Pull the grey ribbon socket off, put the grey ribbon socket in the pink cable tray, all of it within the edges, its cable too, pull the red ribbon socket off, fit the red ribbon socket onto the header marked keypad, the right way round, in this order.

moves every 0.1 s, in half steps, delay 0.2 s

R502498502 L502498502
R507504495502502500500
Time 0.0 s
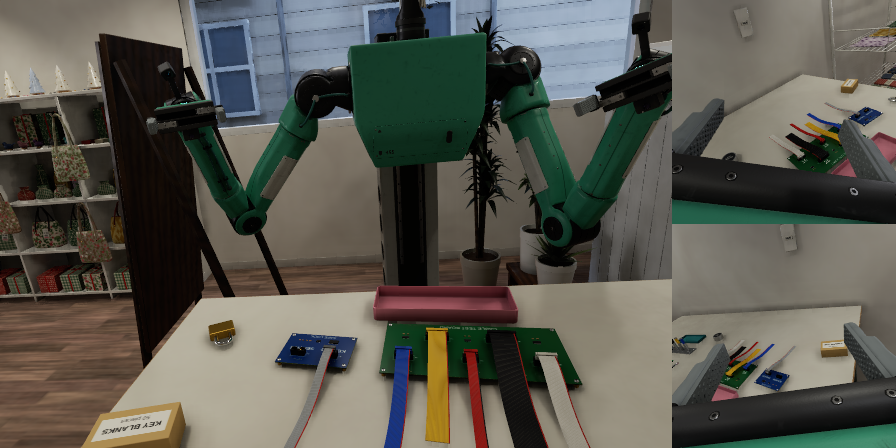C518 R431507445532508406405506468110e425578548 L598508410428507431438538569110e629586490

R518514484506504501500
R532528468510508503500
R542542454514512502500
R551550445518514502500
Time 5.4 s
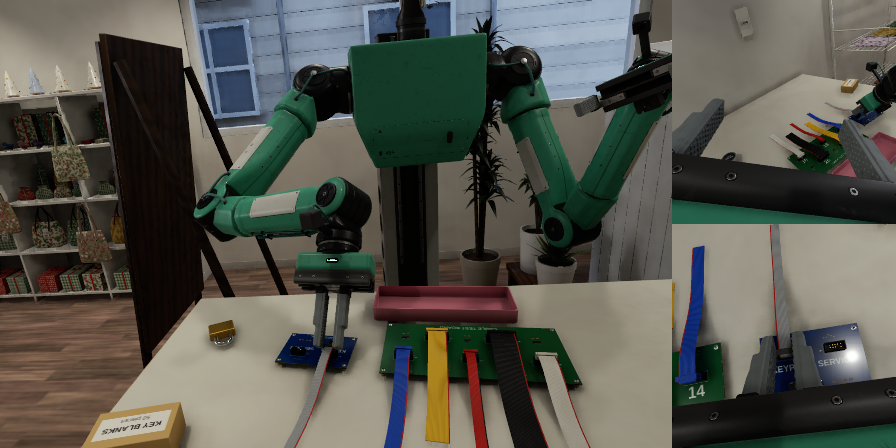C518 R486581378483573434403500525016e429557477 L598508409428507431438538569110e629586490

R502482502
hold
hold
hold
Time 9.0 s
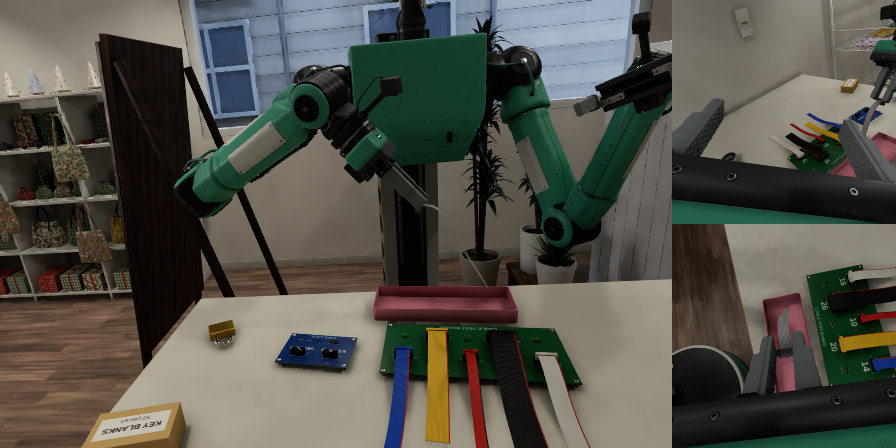C518 R526543409565575486479500402016e425541469 L599508410428507431438538569110e629586490

R500498502500500500500
hold
R500502502
R501520504
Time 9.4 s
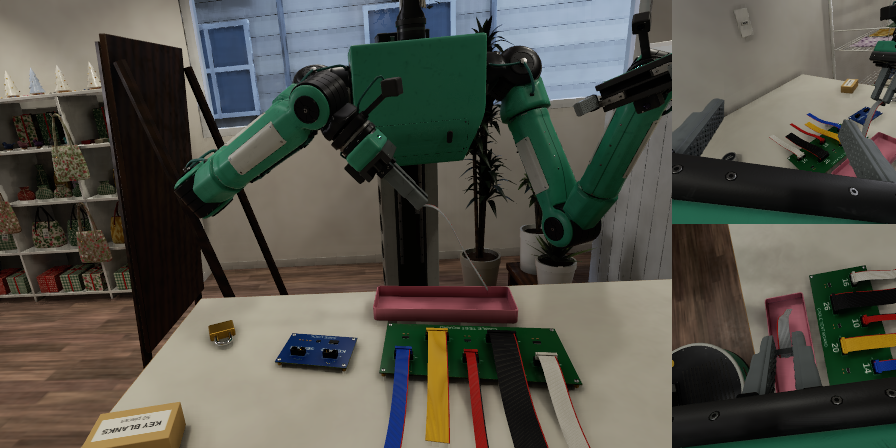C518 R526543409565575487480500402016e425541469 L599508410428507431438538569110e629586490

R497542504
R489564506500498500500
R479580507
R467586508
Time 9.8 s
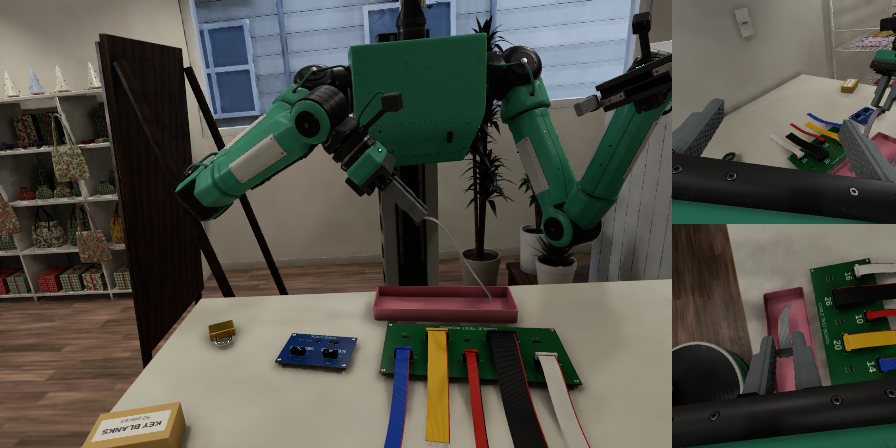C518 R526550409565575487480500402016e424543471 L599508410428507431438538569110e629586490

R457584510
R457578510
R463574509
R475560507
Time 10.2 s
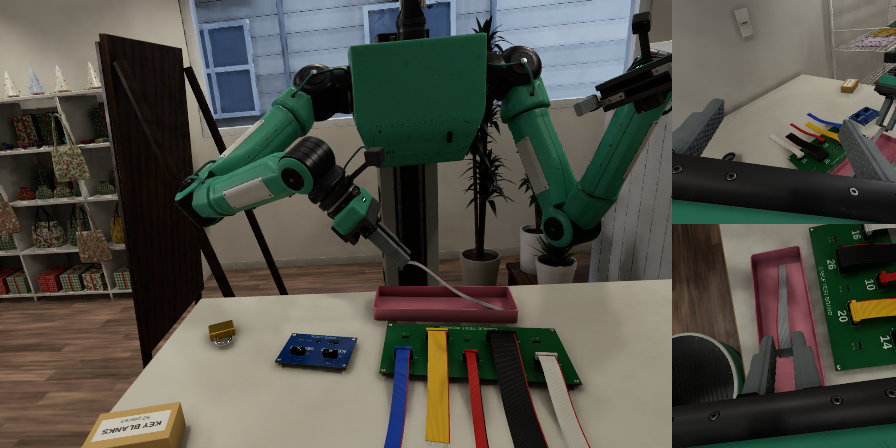C518 R518569411565575488481500402016e419549481 L598508410428507431438538569110e629586490

R485546506
R492534503
R494524503
R498512502
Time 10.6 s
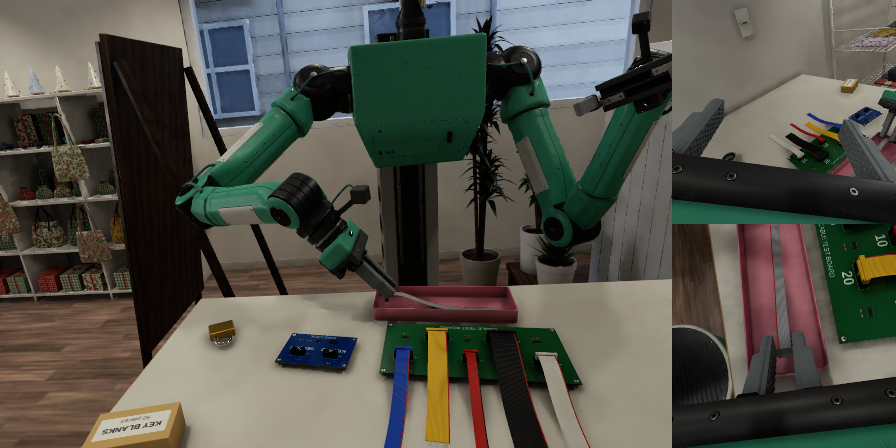C518 R513582412565575488481500402016e416553488 L598508410428507431438538569110e629586490

R500502502
hold
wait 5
R502498500500500500513
hold
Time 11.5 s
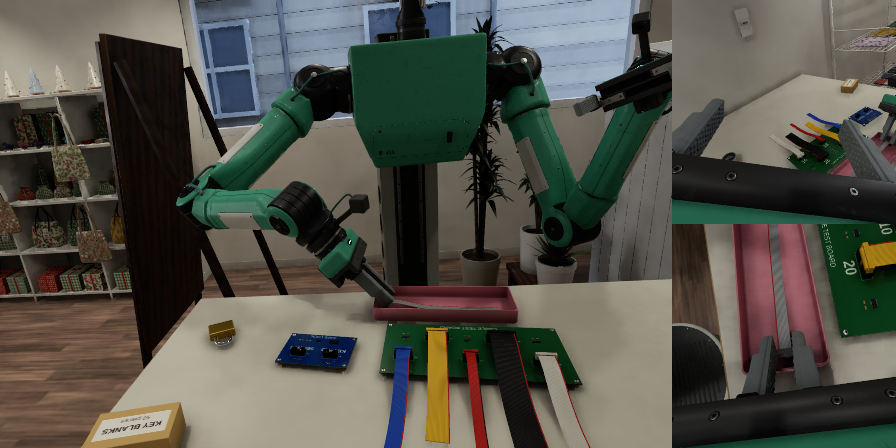C518 R512584412565575488481500402016e416554489 L598508410428507431438538569110e629586490

hold
hold
R501488504
R501470504
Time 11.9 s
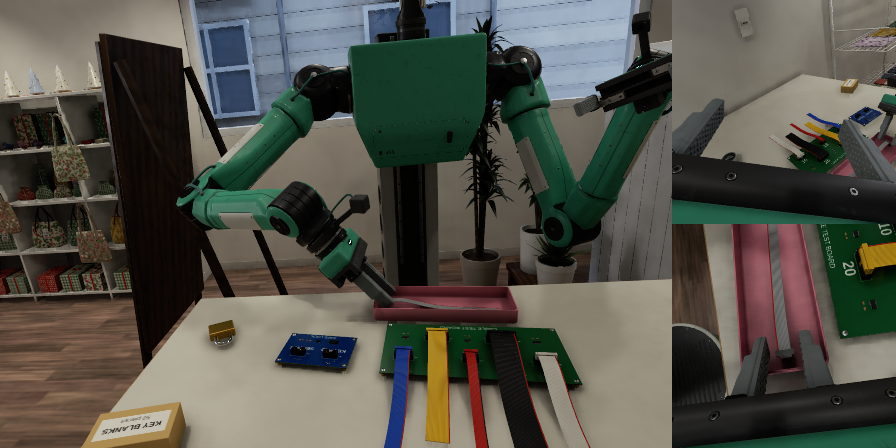C518 R512584412565575488481500402029e416554489 L598508410428507431438538569110e629586490

R504446497498504500500
R507426491498510500500
R512430482500520500500
R517460474500530500500
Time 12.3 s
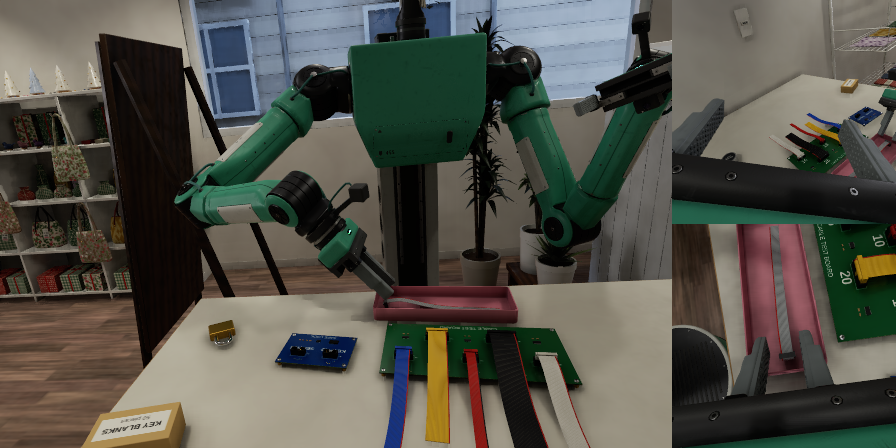C518 R513578412565575487480500402029e416552488 L598508410428507431438538569110e629586490

R520486467500536500500
R520496465500538498500
R518500465498536498500
R520500467498536500500
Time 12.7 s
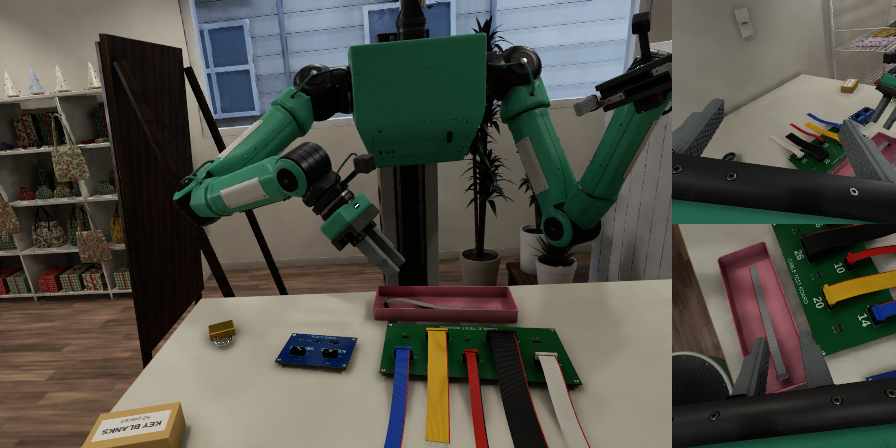C518 R516569406561575473460500408029e418550483 L598508410428507431438538569110e629586490

R518500467498538500500
R518500467498538498500
R518502467500538500500
R516502468500538500500
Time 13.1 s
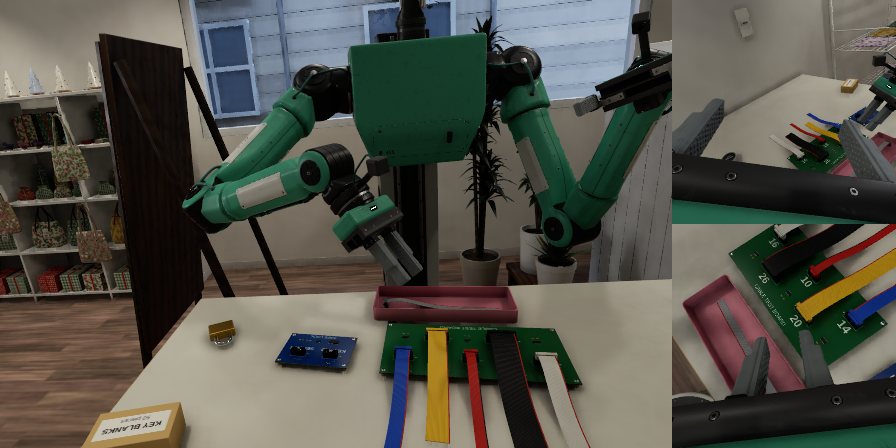C518 R520569398551574456436499424029e424554480 L598508410428507431438538569110e629586490

R516500468498536500500
R516502470498536500500
R516502470498538500500
R514502470500538500500
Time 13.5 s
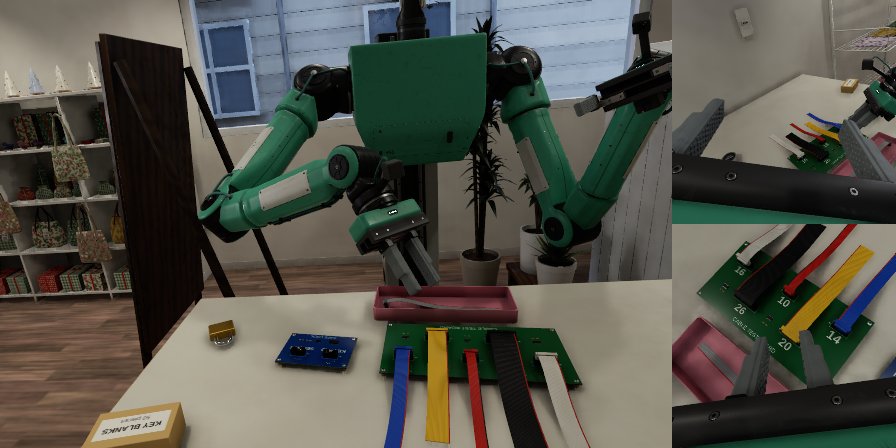C518 R524569390537574443417499445029e433558475 L599508410428507431438538569110e629586490

R514500470500538500500
R516500470498538500500
R516500472498538500500e548488466
R516500472500536500500e533466455
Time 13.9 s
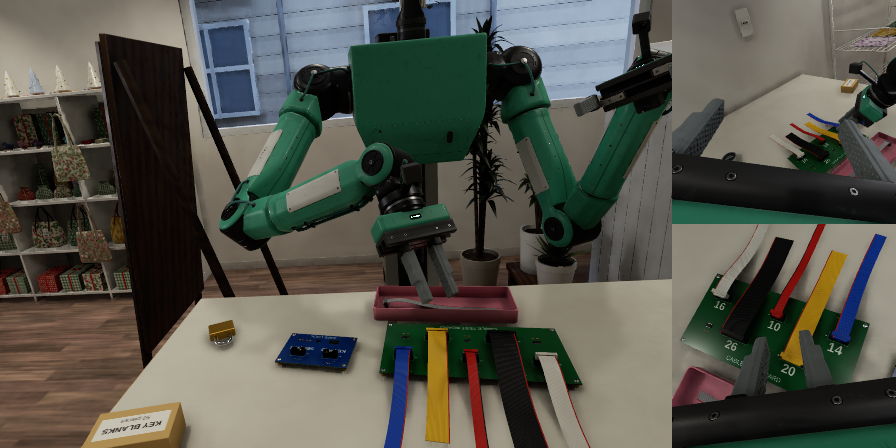C518 R527570383519573435404499471029e446562470 L599508410428507431438538569110e629586490

R514500472500536500500e534462455
R513502474498536500500e539462457
R511500478498532500500e533462461
R508498483500524500500e528466468
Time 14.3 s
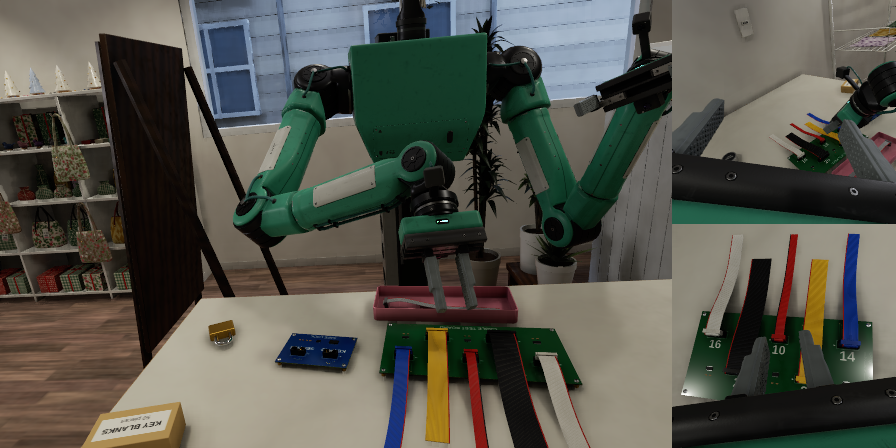C518 R531571376500573431400499500029e455557461 L599508410428507431438538569110e629586490

R507498489500516498500e521476479
R503498496500510498500e512482486
R502498500
R500498502500502500500
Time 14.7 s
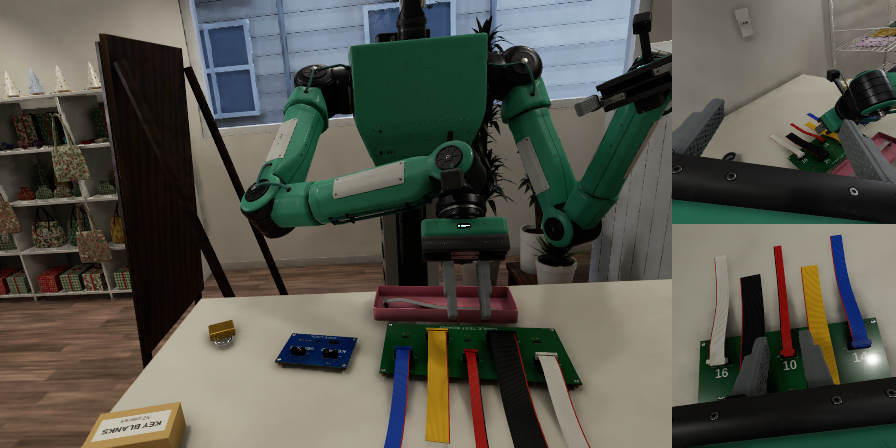C518 R533571371487572432402500519029e461549454 L599508410428507431438538569110e629586490

hold
hold
hold
hold
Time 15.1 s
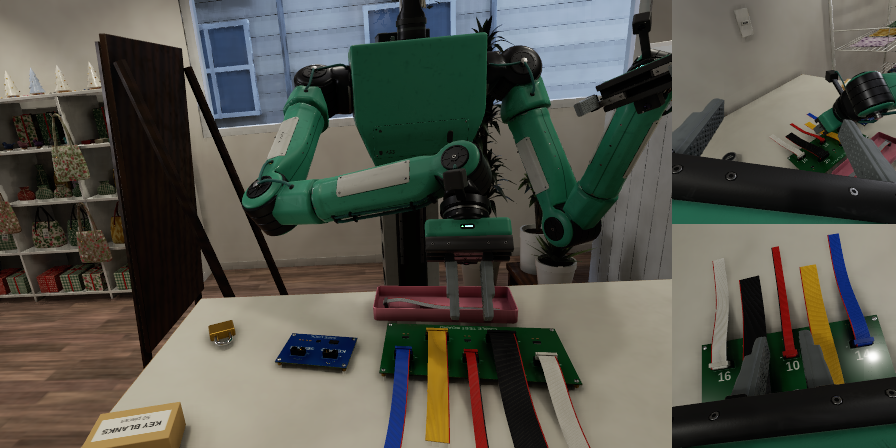C518 R533571371485572432402500522029e462548454 L599508410428507431438538569110e629586490

hold
R496500503
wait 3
R499516496500498500500e495488495
R499534492e489480491
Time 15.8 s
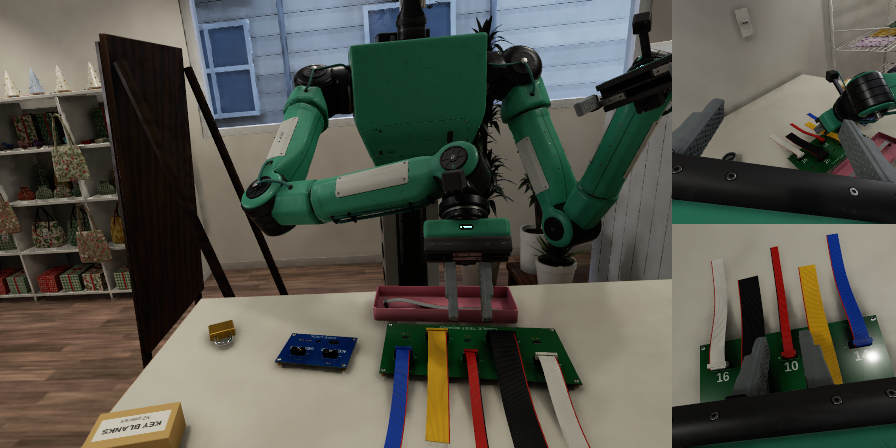C518 R533571371485572432402500522029e461548454 L599508410428507431438538569110e629586490

R495536493e491480491
R498534498e493482493
R498528500e495486495
R500522502e497492496
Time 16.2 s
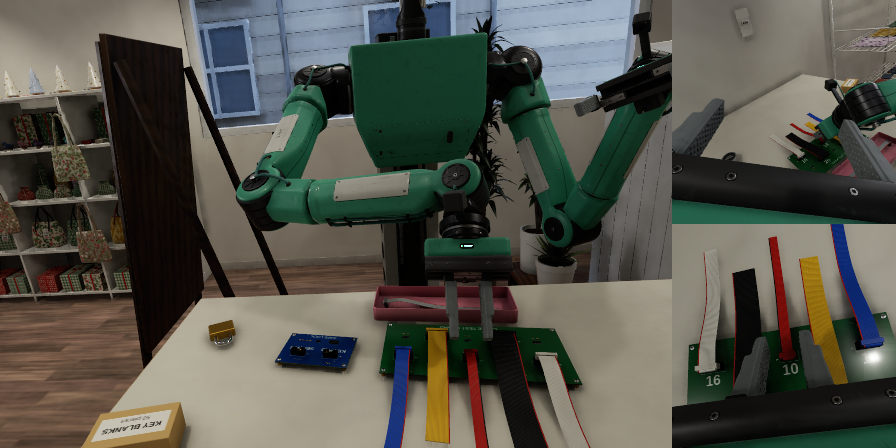C518 R532578369485572432402500521029e460545452 L599508410428507431438538569110e629586490

R500510502e500496498
R498502502
hold
hold
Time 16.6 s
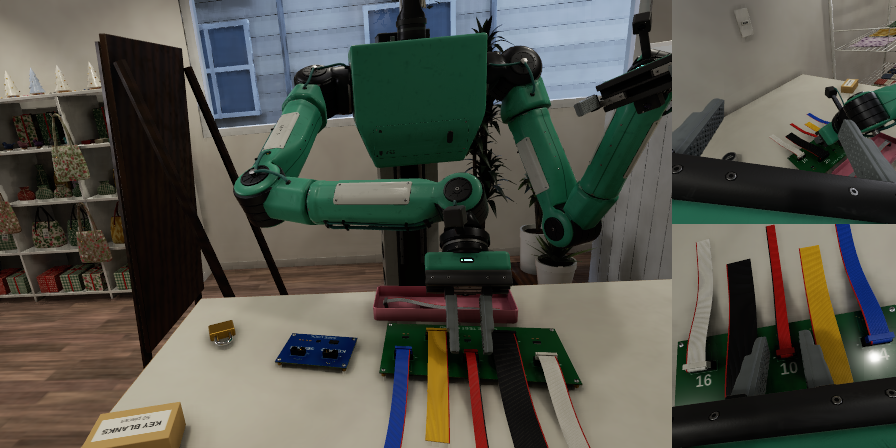C518 R532583369486572432402500521029e459543451 L599508410428507431438538569110e629586490

hold
hold
R500498502500500500471
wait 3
R498494502
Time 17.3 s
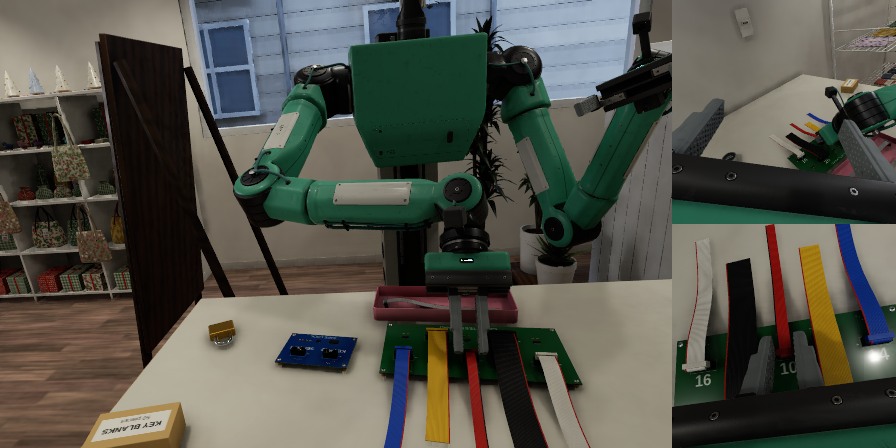C518 R532583369486572432402500521017e459543451 L599508410428507431438538569110e629586490

R500488502e499486494
R500480502e496474488
R500472502e496472488
R500468502e496468486
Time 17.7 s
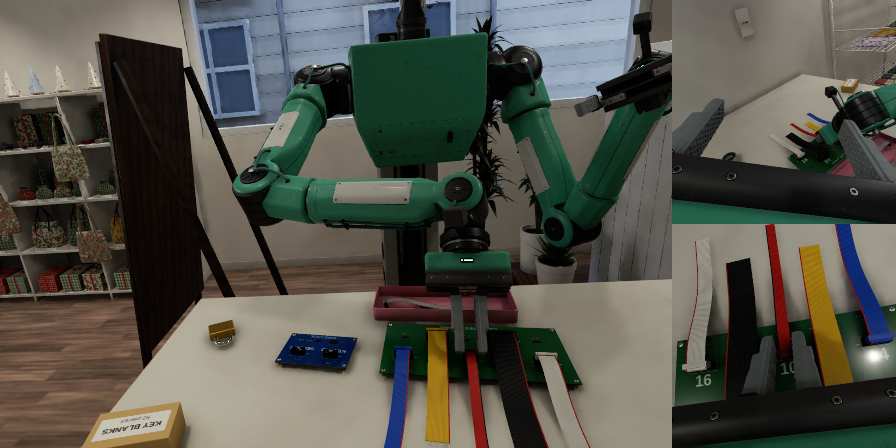C518 R532582369486573433402500521016e459542451 L599508409428507431438538569110e629586490

R501472504e496460484
R500474502e496466488
R498486502e499484494
hold
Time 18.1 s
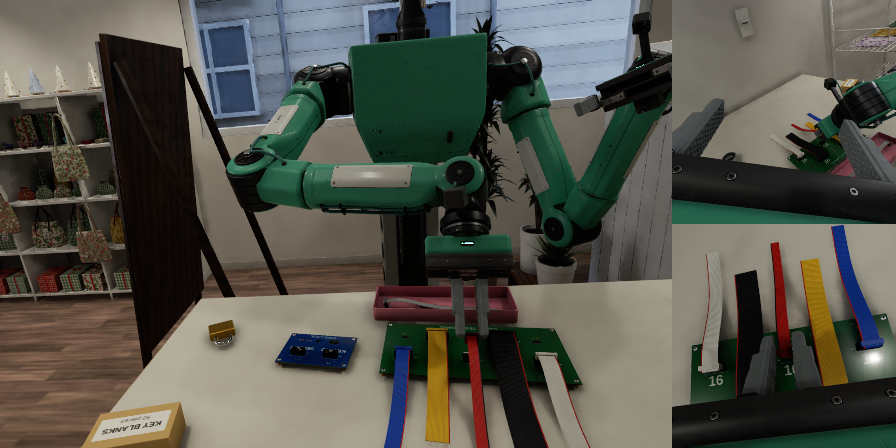C518 R533576369486572432402500521016e457534448 L599508410428507431438538569110e629586490

R498498500
hold
R500484500
R498460500
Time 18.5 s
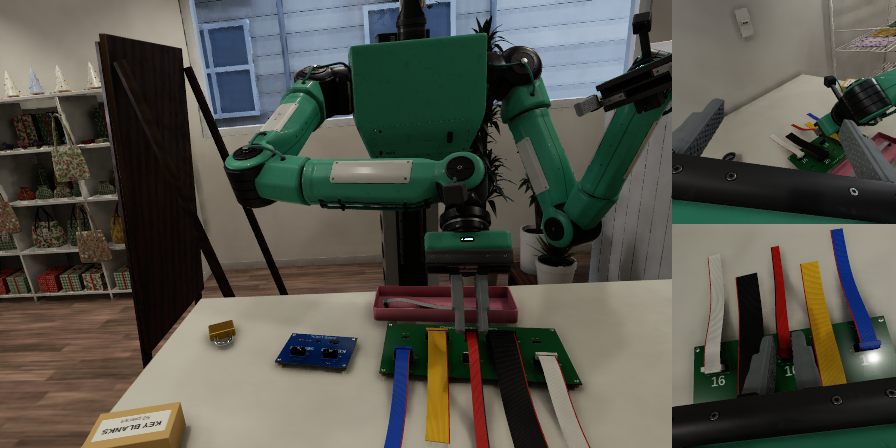C518 R532575369486572432402500521016e457532447 L599508410428507431438538569110e629586490

R498432498
R496410497
R484400498
R464402503
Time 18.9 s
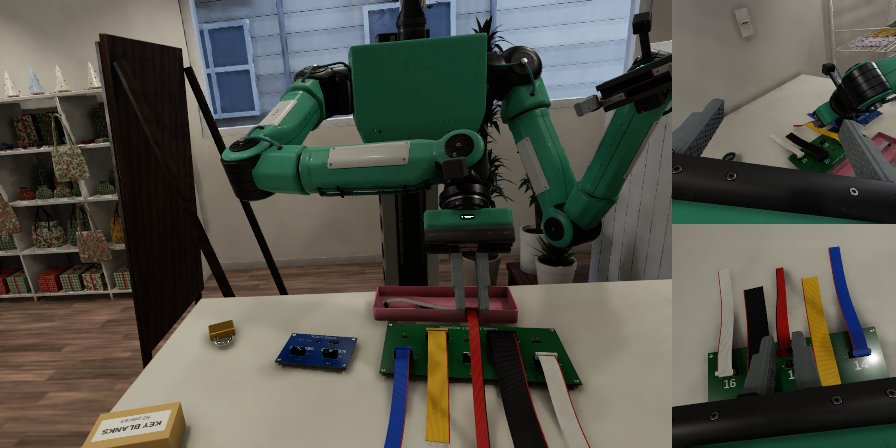C518 R532565368486572432402500521016e456529446 L599508410428507431438538569110e629586490

R441420512
R414450519500502500500
R396474522498504500500
R394494526500504500500e415494543
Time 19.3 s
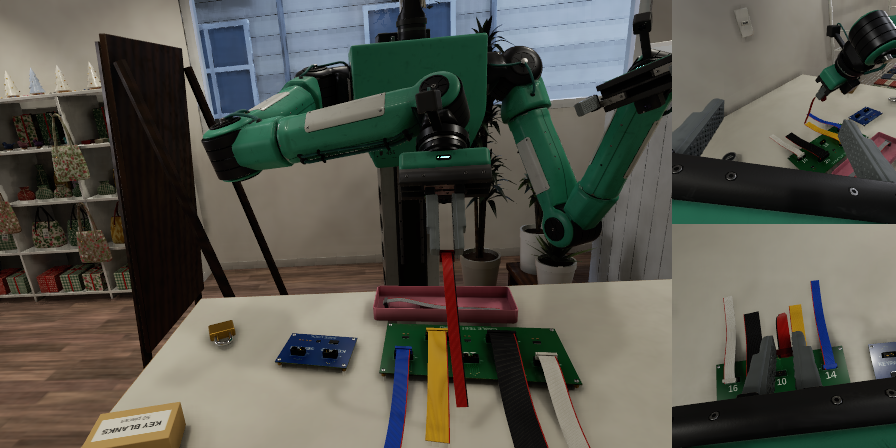C518 R522546370485572432402500521016e449519446 L599508410428507431438538569110e629586490

R394508526500504500500e418498549
R396522526500504500500e422506555
R410546524500504500500e436516553
R436572516
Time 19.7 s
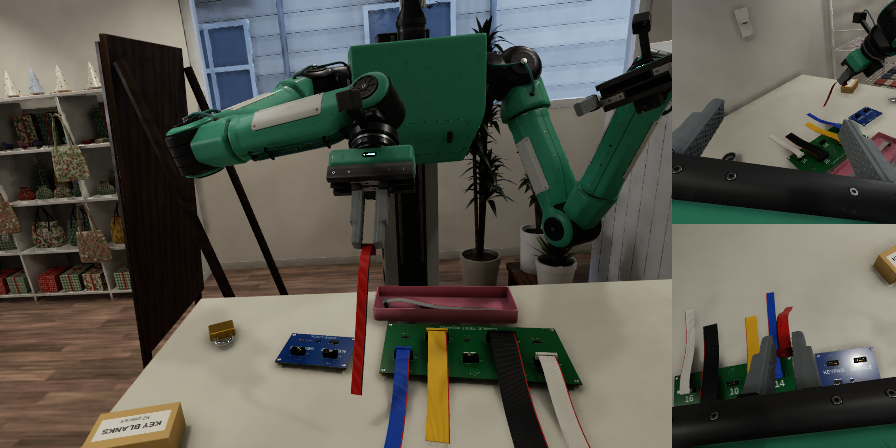C518 R499546375484572432403500524016e430518456 L599508410428507431438538569110e629586490

R461590509500502502500
R484598504
R498590502
R501568504
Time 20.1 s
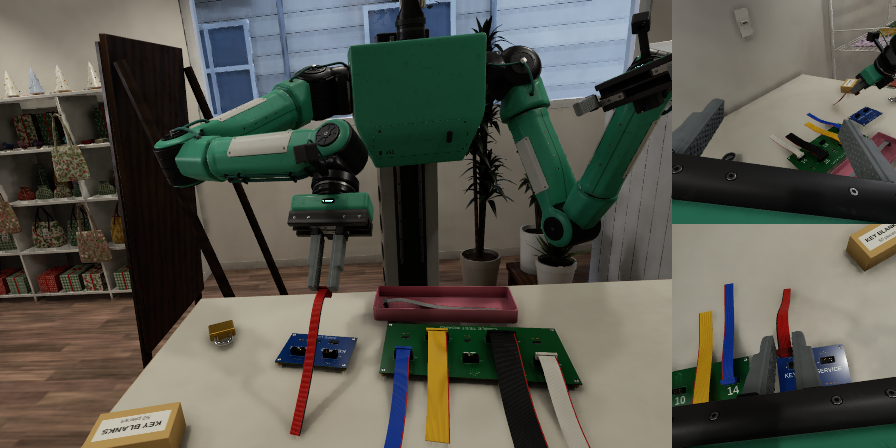C518 R486563378482572433403500526016e419524466 L598508410428507431438538569110e629586490

R501550504e504518503
R500534502
R502520502
R500508502
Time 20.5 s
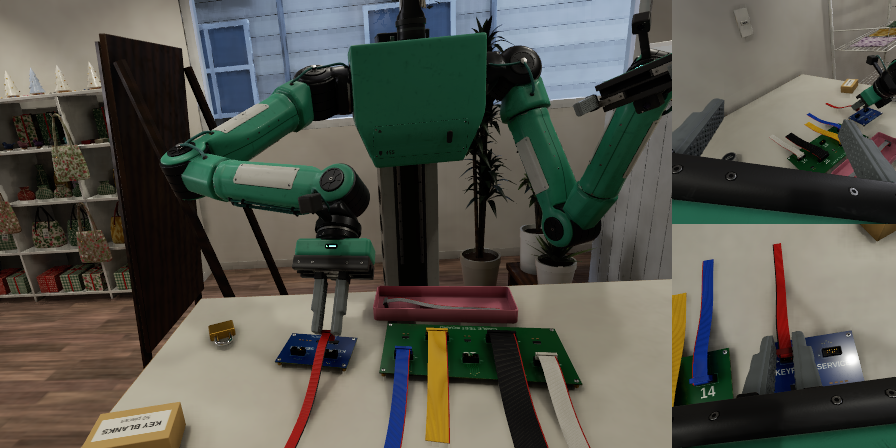C518 R486578378482572433403500526016e420530468 L598508410428507431438538569110e629586490

hold
hold
hold
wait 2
R502496502
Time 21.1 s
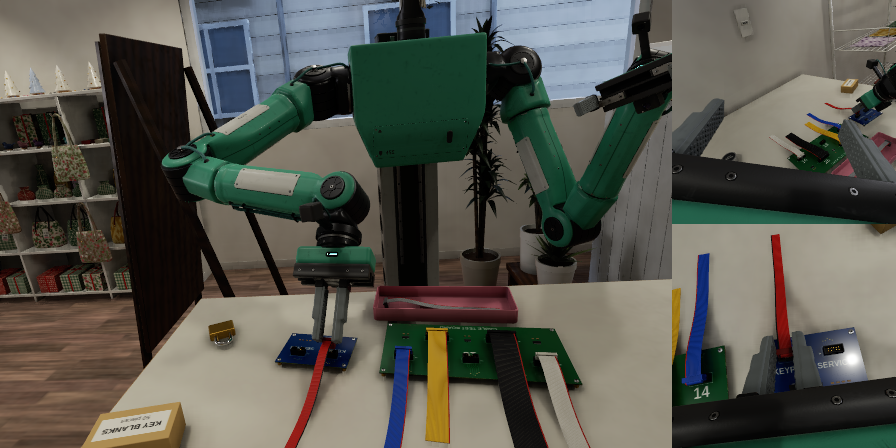C518 R486580378482572433403500526016e420532468 L599508410428507431438538569110e629586490

R504496501
hold
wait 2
R498502502
R496504503
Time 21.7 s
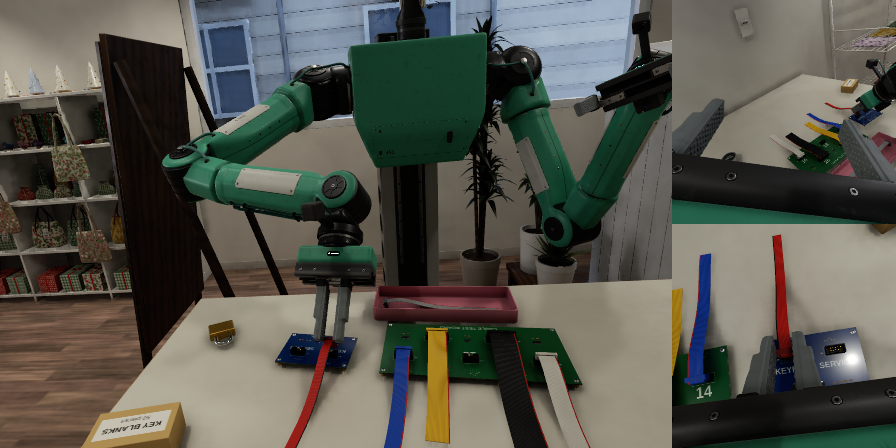C518 R487579378482572433403500526016e421532468 L599508410428507431438538569110e629586490

R498504502
R500504502
R500504502
R498502500
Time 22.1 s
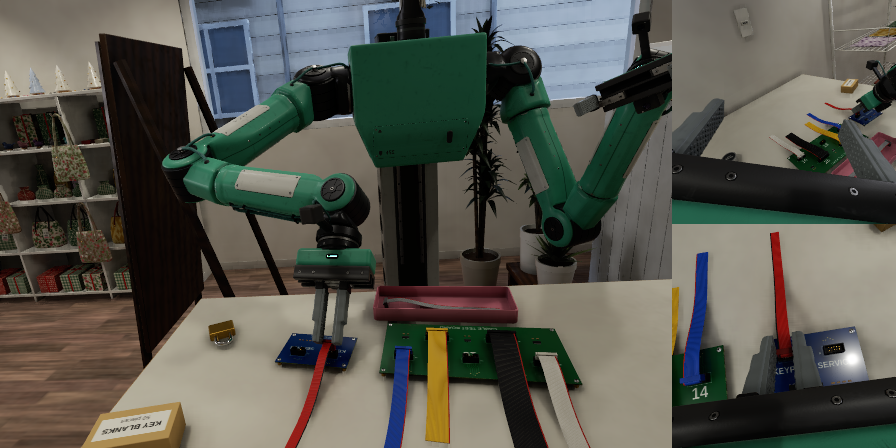C518 R486581378482572433403500526016e420532468 L598508410428507431438538569110e629586490

R500500502
R503500504
R503504504
R500506502
R500510502
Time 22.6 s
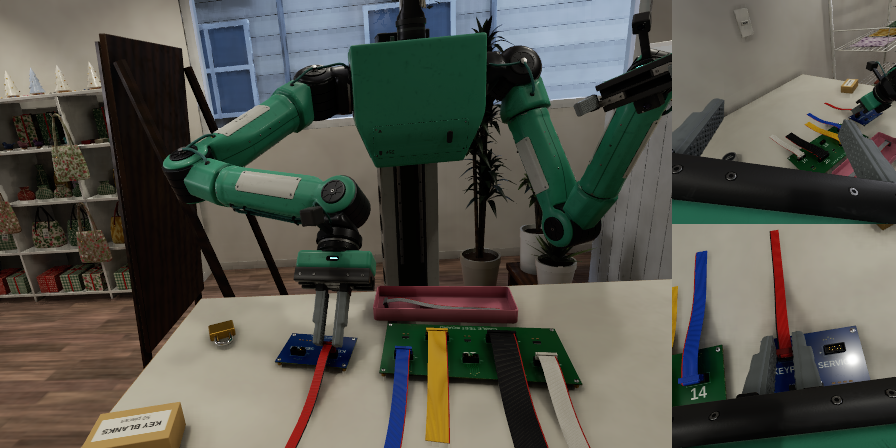C518 R486581378482572433403499526016e421532468 L599508410428507431438538569110e629586490

R500512502
hold
R500512500
hold
